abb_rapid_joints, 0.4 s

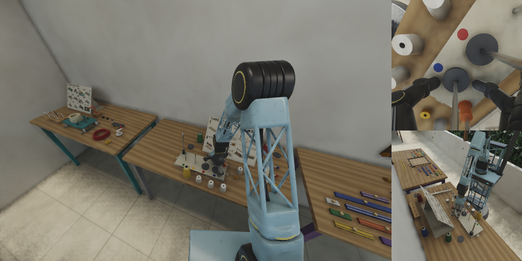R joints -11 33 -3 124 3 23 -10, 581 79 18, 0 0 -100, 97 26 0, 62, tips 0 -45 169, 30 123 159, 0 41 169, -30 121 160. Torso joints 487. Base. Camera 25 206 827, 77 3 -64, 3 -100 0
MoveAbsJ [-10.8,32.8,-2.6,124.2,3.4,23.0,-9.6], vmax, fine, tool0;
g_MoveTo 61.9;
Set_thumb [0.0,-44.5,169.1];
Set_index [30.3,122.6,158.6];
Set_middle [0.0,40.7,168.8];
Set_ring [-30.3,121.1,160.3];
Set_torso [487.1];
Set_base [0.0,0.0,0.0];

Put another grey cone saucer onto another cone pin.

MoveAbsJ [-11.0,30.6,-2.8,124.2,3.1,25.2,-9.4], vmax, fine, tool0;
g_MoveTo 59.5;
Set_thumb [0.0,-42.7,166.4];
Set_index [30.3,124.1,157.3];
Set_ring [-30.3,124.3,157.2];
